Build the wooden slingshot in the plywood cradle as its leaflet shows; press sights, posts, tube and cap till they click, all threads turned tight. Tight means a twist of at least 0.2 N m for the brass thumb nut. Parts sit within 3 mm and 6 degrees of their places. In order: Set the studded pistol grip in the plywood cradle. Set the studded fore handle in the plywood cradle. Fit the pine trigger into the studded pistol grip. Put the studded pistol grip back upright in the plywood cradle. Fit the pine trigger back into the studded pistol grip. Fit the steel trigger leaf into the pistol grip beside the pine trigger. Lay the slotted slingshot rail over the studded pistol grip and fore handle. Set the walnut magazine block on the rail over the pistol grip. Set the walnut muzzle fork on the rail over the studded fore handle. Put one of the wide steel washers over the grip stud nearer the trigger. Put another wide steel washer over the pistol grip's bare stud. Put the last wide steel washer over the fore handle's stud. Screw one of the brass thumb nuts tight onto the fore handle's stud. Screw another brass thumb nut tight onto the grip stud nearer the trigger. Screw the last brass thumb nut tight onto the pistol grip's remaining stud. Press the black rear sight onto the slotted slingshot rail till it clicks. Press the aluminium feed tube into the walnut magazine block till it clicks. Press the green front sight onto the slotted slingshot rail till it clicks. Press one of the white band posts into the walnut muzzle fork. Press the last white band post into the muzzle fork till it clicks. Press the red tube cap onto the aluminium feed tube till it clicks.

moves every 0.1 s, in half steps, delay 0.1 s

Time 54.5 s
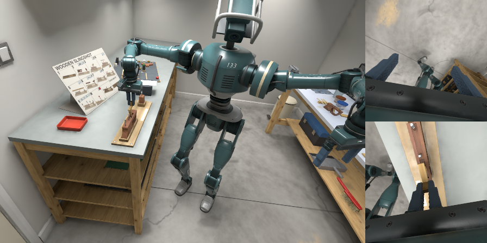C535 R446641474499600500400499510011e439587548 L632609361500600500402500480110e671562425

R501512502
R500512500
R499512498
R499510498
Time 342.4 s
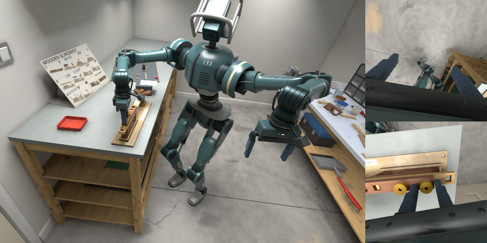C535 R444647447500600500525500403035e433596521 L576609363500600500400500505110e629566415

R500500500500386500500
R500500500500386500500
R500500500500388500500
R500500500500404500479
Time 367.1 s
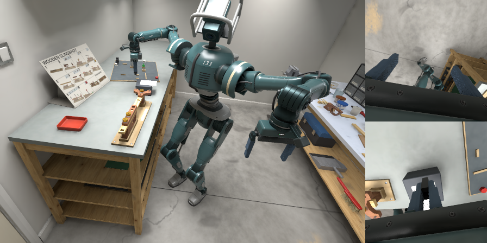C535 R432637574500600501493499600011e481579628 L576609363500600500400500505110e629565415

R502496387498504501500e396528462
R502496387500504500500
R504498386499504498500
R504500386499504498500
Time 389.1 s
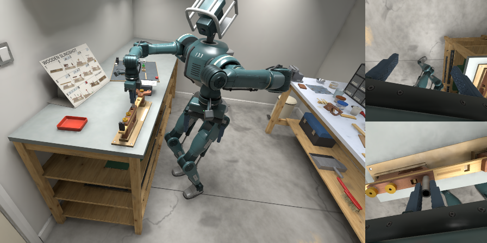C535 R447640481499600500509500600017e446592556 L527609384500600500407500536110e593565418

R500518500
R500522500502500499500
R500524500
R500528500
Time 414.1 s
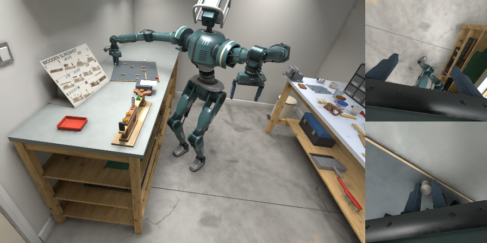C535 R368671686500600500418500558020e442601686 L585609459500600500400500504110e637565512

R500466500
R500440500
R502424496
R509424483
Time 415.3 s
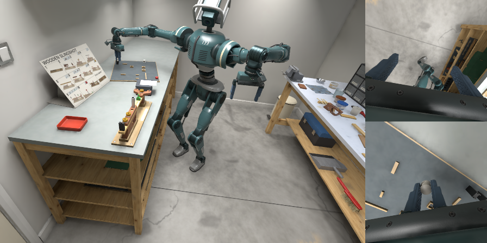C535 R384649653499600500418499558020e447593695 L585609459500600500400500504110e637565512

R547492404
R546492402e482498474
R546492402e477498465
R548492401e475500459
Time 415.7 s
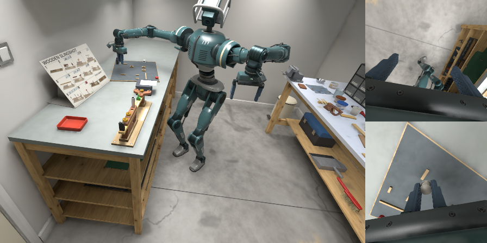C535 R394647632499600500418499558020e443593690 L585609459500600500400500504110e637565512

R549492403
R546492402
R546492402
R546492402
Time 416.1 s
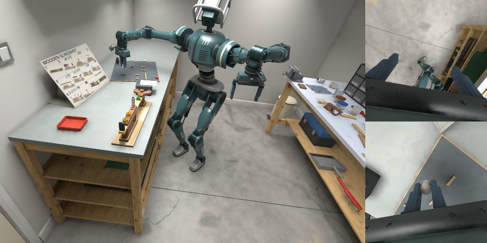C535 R405646611499600500418500558020e438595679 L585609459500600500400500504110e637565512

R546490402
R546490402
R548492401499500498500
R547492404e486494418
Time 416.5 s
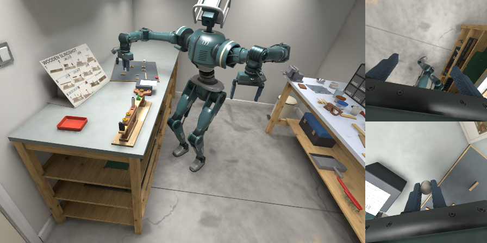C535 R415644590500600500418500558020e434596663 L585609459500600500400500504110e637565512

R547492404
R546490402500500500500
R546492402
R546492402
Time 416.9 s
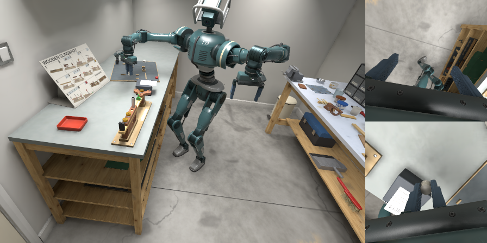C535 R425642570500600500419500558020e433595644 L585609459500600500400500504110e637565512

R546492402
R546492402
R547494404
R546498409
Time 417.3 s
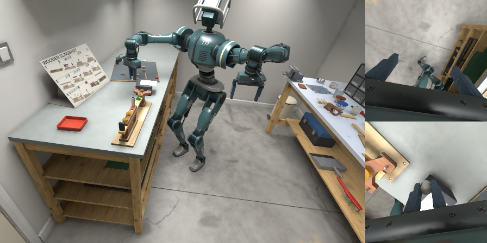C535 R435640549500600500418500558020e437594624 L585609459500600500400500504110e637565512

R540504418
R529510439
R519512461
R508508481
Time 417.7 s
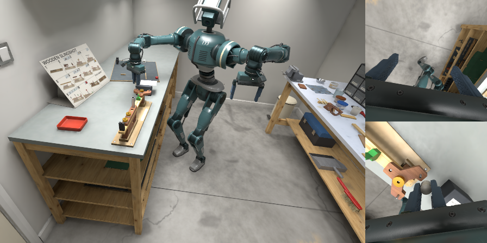C535 R442642535500600500418500558020e443593611 L585609459500600500400500504110e637565512

hold
R500500500
hold
R500500500
R498502497
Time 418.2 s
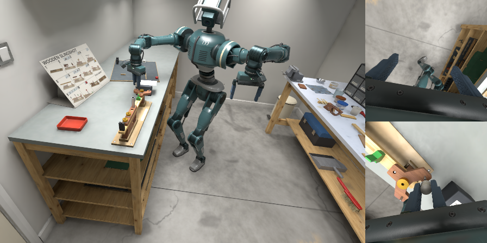C535 R442642535500600500418500558020e444594610 L585609459500600500400500504110e637565512

R496504493
R495506491
R495506491501500502500
R499504494
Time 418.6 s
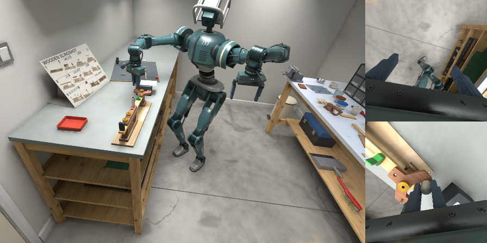C535 R441643533499600500418499558020e445594608 L585609459500600500400500504110e637565512

hold
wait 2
R498502501
hold
R499506498
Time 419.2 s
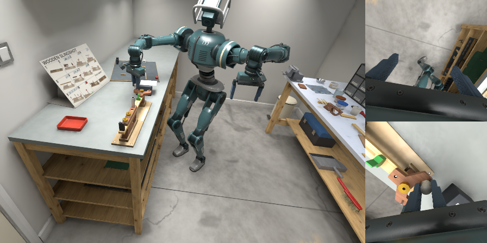C535 R441644533499600500418499558020e445594608 L585609459500600500400500504110e637565512

R499508498
R500510500
R500510500
R500510500
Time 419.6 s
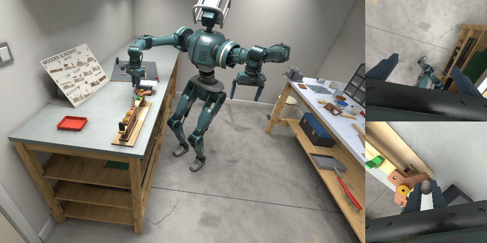C535 R441645533499600500418499558020e445595608 L585609459500600500400500504110e637565512

R500512500
R500512500
R500510500
R500508500
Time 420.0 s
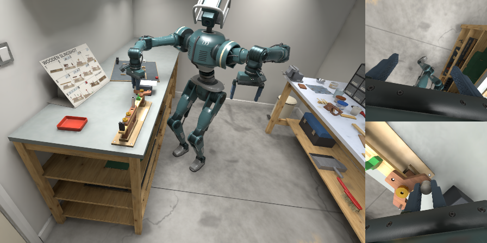C535 R441648533499600500418499558020e445596608 L585609459500600500400500504110e637565512

R500500500
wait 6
R500504500
R500508500
R500512500
R500516500502500499500
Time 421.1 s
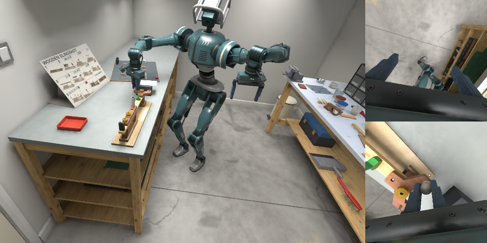C535 R441648533499600500418499558020e445596608 L585609459500600500400500504110e637565512

R501518502
R503520501
R503524501
R503528501
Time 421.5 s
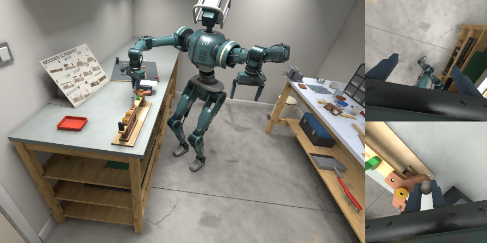C535 R441648533498600500419499558020e445596608 L585609459500600500400500504110e637565512

R503530501
R503534501
R503536501
R499502498500500500500
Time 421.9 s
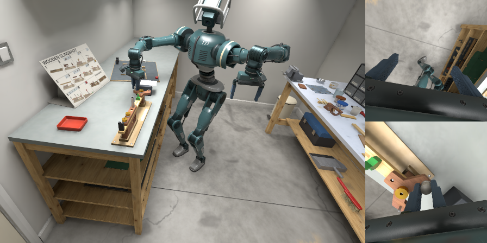C535 R440648533499600499418499558020e445596608 L585609459500600500400500504110e637565512

R501502497502500499500
hold
hold
hold
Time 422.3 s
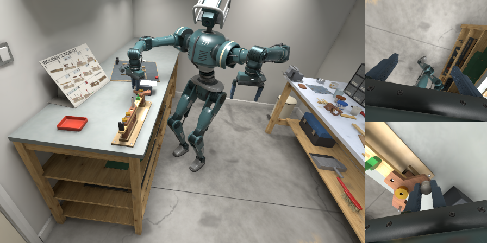C535 R441648533499600500418499558020e445596608 L585609459500600500400500504110e637565512

hold
R500500500
hold
hold
hold
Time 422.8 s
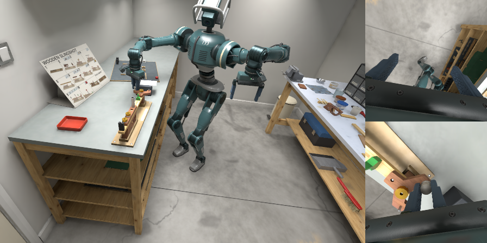C535 R441648533499600500418499558020e445596608 L585609459500600500400500504110e637565512

R499500498500500500511
hold
R500502500
hold
hold
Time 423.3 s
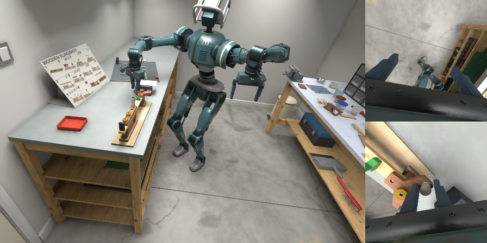C535 R441648533499600500418499558031e445596608 L585609459500600500400500504110e637565512

R500490500
R502476499502500499504
R501460509
R498452524
